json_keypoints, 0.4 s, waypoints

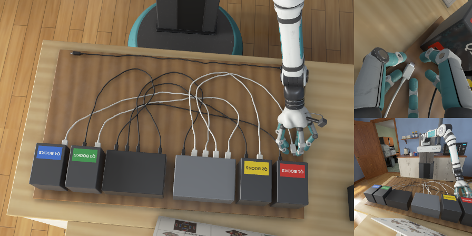R 693 397 42, 70 18 -69, 2 -97 -23, 49, tips 0 -34 147, 32 -10 147, 20 26 147, -17 26 146, -29 -10 146. Base. Camera 1075 31 1412, -31 -2 -95, -7 100 0
{"arm": {"points": [609.1, 375.4, 125.1, 692.1, 430.3, 49.7, 693.7, 363.1, 34.1], "thumb": [0.0, -33.6, 146.8], "index": [31.8, -9.9, 146.9], "middle": [19.8, 26.5, 146.8], "ring": [-17.2, 25.6, 145.9], "little": [-29.0, -10.1, 145.8]}, "base": [0.0, 0.0, 0.000]}

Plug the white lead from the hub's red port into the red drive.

{"arm": {"points": [608.1, 375.8, 123.2, 690.9, 433.6, 48.3, 692.6, 360.4, 31.4], "thumb": [0.0, -34.2, 146.5], "index": [31.7, -10.0, 147.0], "middle": [19.6, 26.4, 146.8], "ring": [-27.0, 30.1, 148.1], "little": [-39.7, -10.6, 148.2]}, "base": [-0.1, 0.0, 0.000]}
